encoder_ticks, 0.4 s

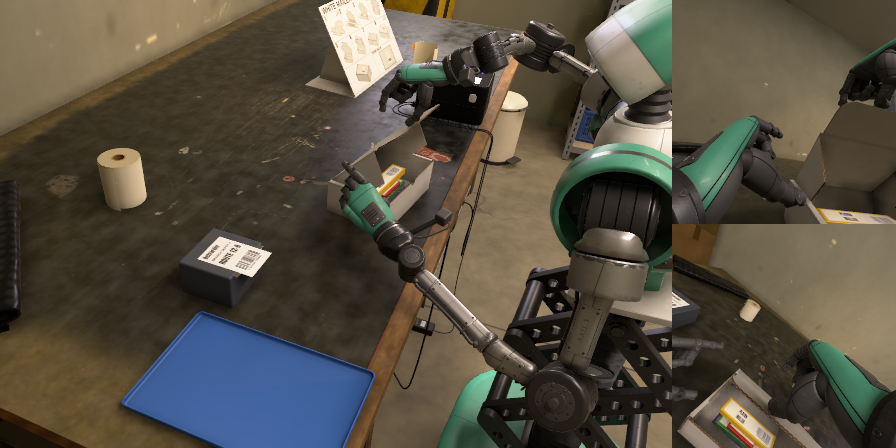R joints 107 34 -79 120 50 -86 76, 504 3 250, 32 6 -95, 93 15 32, 29, tips 15 16 124, 15 78 126, 6 43 74, -10 40 66, -22 39 59. L joints -2 29 -7 122 140 -7 -68, 517 126 137, 60 -78 -19, -61 -29 -74, 61, tips 15 5 124, 15 -98 126, 6 -44 74, -10 -40 66, -22 -39 60. Torso joints 223. Base. Camera 117 1040 748, 36 -73 -59, -88 -48 5
3271,2433,1153,3413,2620,1065,2910,29,15,16,124,15,78,126,6,43,74,-10,40,66,-22,39,59,2030,2376,1966,3431,3639,1968,1279,61,15,5,124,15,-98,126,6,-44,74,-10,-40,66,-22,-39,60,223,0,0,2048

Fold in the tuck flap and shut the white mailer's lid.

3270,2434,1153,3414,2619,1066,2910,31,15,14,125,15,77,126,6,43,74,-10,40,65,-21,39,60,2061,2368,1928,3414,3625,1972,1281,61,15,5,125,15,-98,126,6,-44,74,-10,-40,66,-21,-39,60,223,0,0,2048
